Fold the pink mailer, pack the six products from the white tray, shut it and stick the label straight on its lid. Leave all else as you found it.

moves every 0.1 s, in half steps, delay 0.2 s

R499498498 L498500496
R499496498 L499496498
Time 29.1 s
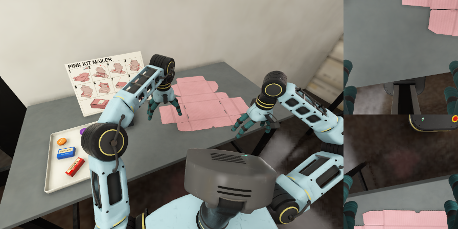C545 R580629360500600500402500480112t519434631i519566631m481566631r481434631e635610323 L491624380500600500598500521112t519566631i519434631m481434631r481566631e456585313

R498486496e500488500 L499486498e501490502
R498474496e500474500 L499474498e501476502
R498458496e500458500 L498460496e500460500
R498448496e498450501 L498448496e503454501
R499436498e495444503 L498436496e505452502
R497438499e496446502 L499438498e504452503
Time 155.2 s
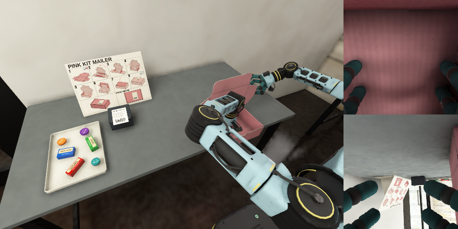C545 R607642449414552499499498400047t519468616i519532615m481532615r481468616e695609385 L567670389500600500408500462093t519555631i519446631m481446631r481554631e522590332

R515500435500498500500 Lr500498501
R519500433498496501500
R513500431498490501500
R507500432498486501500m500501501
R493500432500482500500
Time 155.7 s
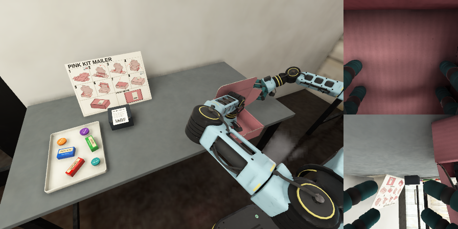C545 R608642435414551498502498400047t519468616i519532615m481531615r481468616e706609380 L567670389500600501408500462092t519554631i519446631m481446631r481554631e522590332

R482500435500482500500m500502501 Lm500501501
R467500441500482500500
R456500450500484500500 Lt500494501m500501500
R445500460500484500500m500503501 Lr500499500
R439500470500484500500
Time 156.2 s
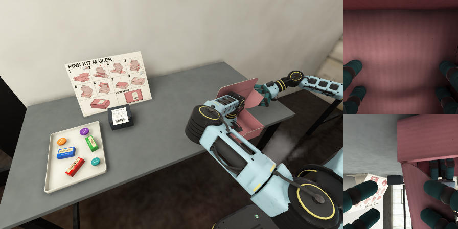C545 R604642422415551487514498401047t519468616i519532615m481529615r481468616e707610378 L567670389500600501408500462092t519554631i519446631m481446632r481554631e522590332

R453500481m500506502
R473500491 Lm500500501
Rm500504501 Lt500494502m500500501
Lt500495502i500507501m500500501r500499501
Lm500499500
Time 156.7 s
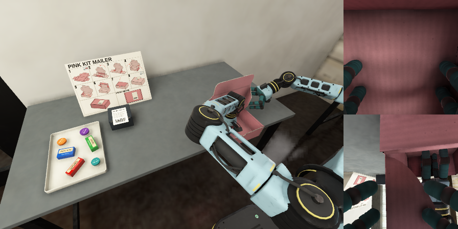C545 R596642418416551481522498402047t519468616i519532615m481533616r481468616e702611381 L567670389500600500408500462092t519554631i519446631m481446632r481554631e522590332

R495500498t500505496i500495496m500496496r500505496 Li500506501
R481502494500498500500m500495496 L498520496i500505501
R466504490503494501500t500504496i500496496m500495496 Lt500495501
R460506491503492501500t500502497i500497497m500497497r500503497 Lm500499499
R465506493t500502497i500497497m500497497r500503497 Li500504501
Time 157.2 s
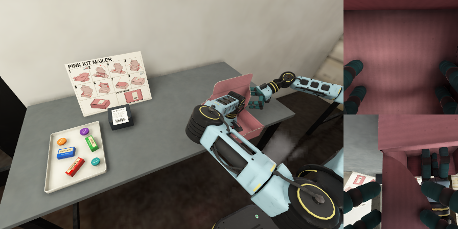C545 R594642417416550479523499403038t519473612i519528612m481528612r481472612e700612382 L567670389500600500408500462091t518554632i519447631m481447632r481554632e522590332

R472504493502496499500t500500501i500497498m500500501 Lr500500499
R478502495t500499501i500496499m500501501r500503498 Lm500499500
R481502498500498500500i500495499r500504499 Lt500496500i500504501
R484502499i500495500r500505500
R485502501i500495500r500505500 Li500503501r500501500
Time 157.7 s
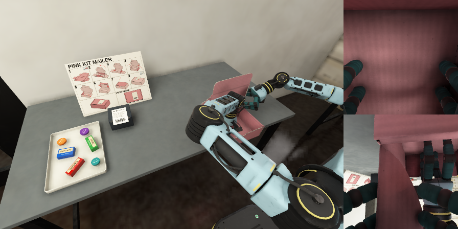C545 R588643416417551477527500404033t519473611i519523609m481527611r481476609e695613384 L567670389500600500408500462091t518554631i519447631m481445631r481554631e522590332

R487502500i500495500r500501500
R487502500i500495500r500499500
R487500500i500495500 Lt500497501
R489500501i500495500
R490500503i500495500
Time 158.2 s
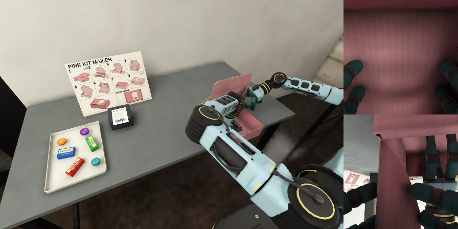C545 R585643416417550477527500404026t519473611i519515609m481527611r481478609e693613384 L567670389500600500408500462091t518554631i519447631m481445631r481554631e522590332

Rt500501499i500499499m500498499r500502499 Li500502501
Rt500504499i500497498m500494498r500505498
Rt500503499 Lr500501501
R497500499t500503499i500496498m500496498r500505498
Rt500502498i500495498m500497498r500505498 Li500501501
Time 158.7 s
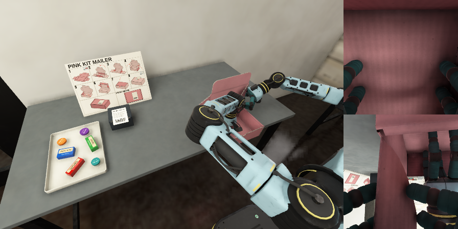C545 R584643416417550477527500404020t519476610i519513608m481523610r481481608e692613385 L567670389500600500408500462091t518554631i519447631m481446631r481554631e522590332

Rt500504497i500492498m500495497r500508498 Lt501498501r500502500
Rt500504497i500492497m500495496r500508497
Rt500504498i500492497m500495497r500508497
Rt500503499i500493496m500496498r500507497 Li500500501
Rt500504499i500493497m500496499r500507497 Lt500498501
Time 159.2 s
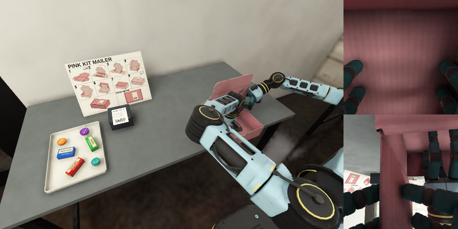C545 R584643416417550477527500404010t519481607i519506607m481517606r481487607e692613385 L567670389500600500408500462091t519554631i519447631m481445631r481554631e522590332

Rt500504499i500493497m500496499r500507497
hold
Lt500499500
Ri500493495 Li500499501
R500500500i500495497r500504498 L498512496i500499500
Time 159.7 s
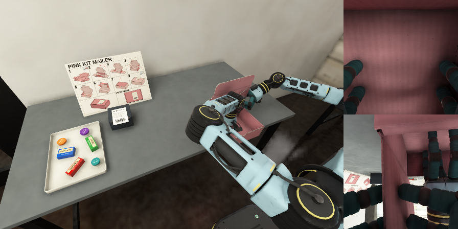C545 R584643416417550477527499404004t519484607i519505608m481513605r481490607e692613385 L567670389500600500408500462091t519554632i519447631m481445631r481555631e522590332

R508500503t500501500i500499499r500501499 L498478496
R518500505t500499500i500501500m500502500r500499500 L499440498
R527500505t500496500i500504500m500504500r500496500 L502404499t500501500r500500499
R535498503t500494500i500507500m500506501r500493500 L499392494r500499500
R546498508t500482510i500525505m500518511r500481505 L486396485503506496500
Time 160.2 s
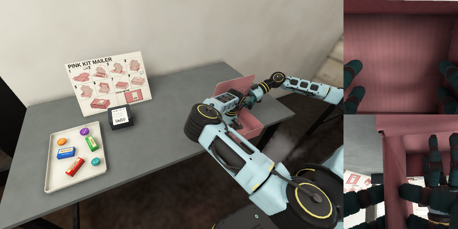C545 R586643417417550477526499404008t519483607i519507608m481514605r481488608e694613384 L567662389500600500408500462091t519553631i519446632m481445631r481555631e521586331

R557496517t500477520i500545519m500535526r500463520 L466410476505514491500
R562496521t500466521i500545520m500550521r500452519 L436438460508526485500
R565494519498502496500t500476513i500533514m500541512r500467514 L411464446511536481500
R571494510494510487500t500486505i500515506m500519503r500486505 L397480435514544478500
R573492494485520474500t500495501i500505502m500498501 L400486436514542478500
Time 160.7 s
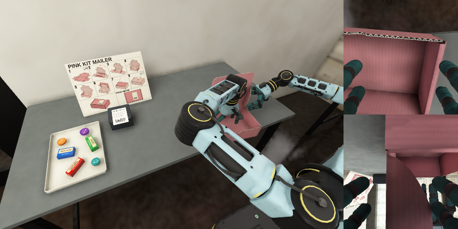C545 R599642421417551477526499403091t519446630i519554629m481562630r481442629e701612381 L558644384508600505404509475092t519554631i519446632m481445631r481555631e509580318

R564490471475534459500m500492501r500502501 L433492455508528485500
R552492452466544448500m500493500 L469496477504514494500
R543492443463550442500
R540494440462552441500
R535494439461552439500
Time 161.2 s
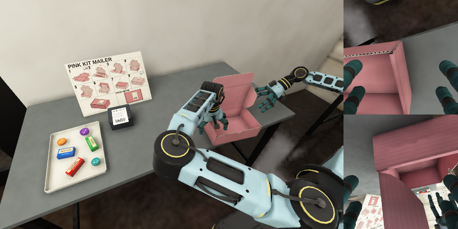C545 R613641415430570486497477403101t519442631i519559631m481559631r481441631e712602377 L545642375519598509402520495092t519554631i519446632m481445631r481555631e500584302

R526494439463554438500 L498500496
R504496440470556439500e461468530
R477500440477560440500
R441506442489562441500
R411508446501564442500
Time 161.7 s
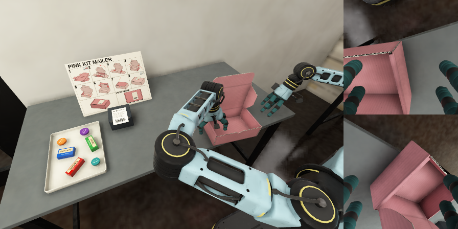C545 R617641402462592488444467424101t519442631i519559631m481559631r481441631e709595381 L545642375519598509402519495092t519554631i519446632m481445631r481555631e500584302

R390512452508564443500
R382520460509558451500 L499500498
R388536475508540467500
R405554493506520484500
R443568501
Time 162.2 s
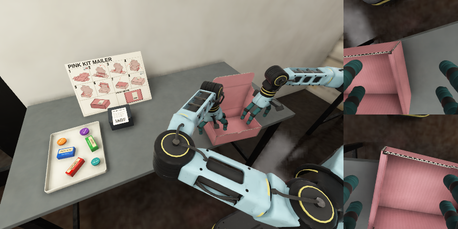C545 R595645393499600499410499457101t519442631i519559631m481559631r481441631e672591391 L544642375519598509402520495092t519554631i519446632m481445631r481555631e500584302

R475578503
R496582500
R504582498
R504576498
R504566498
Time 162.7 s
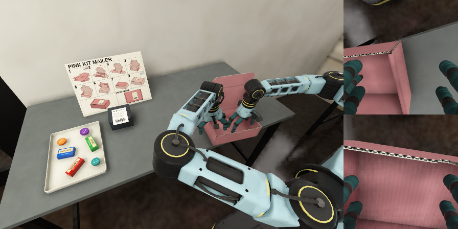C545 R587662394502600500408502460101t519442631i519559631m481559631r481441631e662598390 L545642375519598509402520495092t519554631i519446632m481445631r481555631e500584302

R502552499
R504538498
R504524498
hold
hold
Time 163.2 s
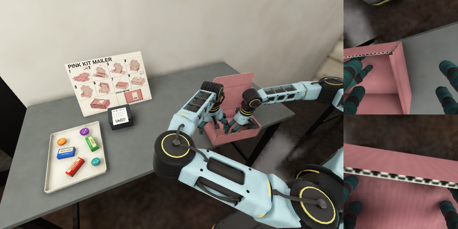C545 R587670394500600501408500460102t518441631i519559631m481559631r481441631e662602390 L545642375519598509402520495092t519554631i519446632m481445631r481555631e500584302

Ri500500501m500500501
Rr500501501
Rr500502501
Rt500500501
L499500503
L496500502
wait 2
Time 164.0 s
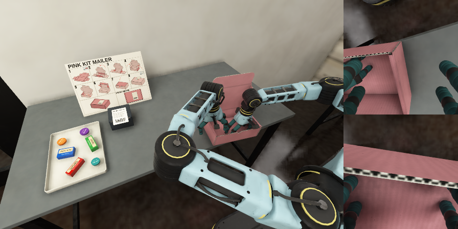C545 R587670394500600500408500460101t518441631i519559631m481559631r481441631e662602390 L545642375519598509402520495092t519554631i519446632m481445631r481555631e500584302

hold
L495500504504502498500m500502500r500499500
Rt501501500r500503500 L466500521523518493500t500489498i500511498m500512497r500489498
L431502540546538489500m500512497
L406502553562550485500t500489493i500511494m500513490r500488493e477532431
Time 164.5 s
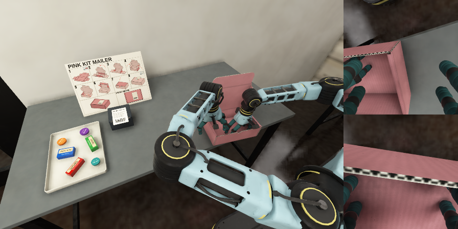C545 R587670394500600500408500460101t518441631i519559631m481559631r481441631e662602390 L543642376521597512402521499087t519551631i519448631m481448631r481552631e499585301

Rr500502501 L396502555568554485500t500491489i500515485m500508491r500489489e482534435
Rm500499500 L393502559570554484500t500495491i500506491m500506492r500494491
L395504567571552485500t500495492i500504492m500506493r500495492
L410502589569550486500t500495494i500504494m500506494r500494493
Rt500501501 L428500608563544487500t500498500i500503499m500503499r500497499
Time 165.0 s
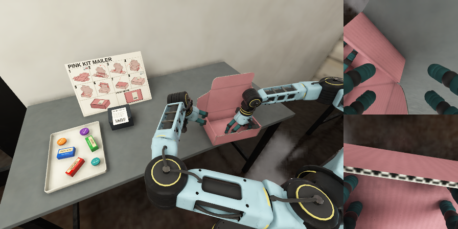C545 R587670394500600500409500460101t519441631i519559631m481559631r481441631e662602390 L522642389544579542415522548057t519537619i519464620m481463620r481537620e496593290

L453498610550536489500t500498498i500503497m500502497r500497497
L473500600539526492500t500497499i500503499m500504499r500497499
L483500588532520493500t500500499i500499500m500499500r500501500
Rr500503501 L505500582526516494500t500500499i500500499m500500499r500500499
Ri500501500 L536500578520512495500
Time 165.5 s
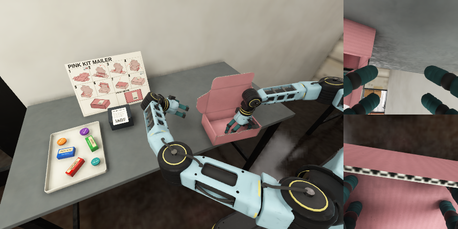C545 R587670394500600500409500460101t519441631i519559631m481559631r481441631e662602390 L511642411564557552434506575048t519532616i519468616m481468616r481532616e505602312

L562500563514508497500
L568500534
L561500501
L545500469
L534498448500502500500
